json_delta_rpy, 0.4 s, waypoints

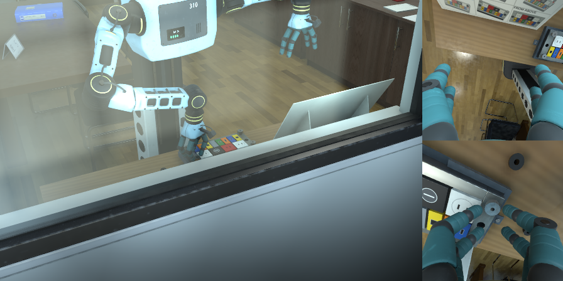R 315 -119 67, -8 -3 -100, 27 -96 0, 26, tips 18 -21 131, 19 21 131, -19 21 131, -19 -21 131. L 322 361 337, 0 0 -100, 0 -100 0, 112, tips 19 66 131, 19 -66 131, -19 -66 131, -19 66 131. Base. Camera 1537 -896 966, -71 49 -51, 59 81 -3

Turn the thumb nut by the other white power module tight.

{"right": {"position": {"x": 12.3, "y": -12.6, "z": -0.9}, "rotation": {"roll": 0.3, "pitch": -0.1, "yaw": 57.7}, "thumb": {"thumb_x": 0.0, "thumb_y": -0.2, "thumb_z": 0.0}, "index": {"index_x": 0.0, "index_y": 0.5, "index_z": 0.0}, "middle": {"middle_x": 0.0, "middle_y": -0.4, "middle_z": 0.1}, "ring": {"ring_x": 0.0, "ring_y": 0.5, "ring_z": 0.1}}, "left": {"position": {"x": -0.3, "y": -0.1, "z": 0.1}, "rotation": {"roll": 0.0, "pitch": -0.1, "yaw": 0.0}}, "base": {"forward": 0.1, "left": 0.0, "turn_left": 0.0}}
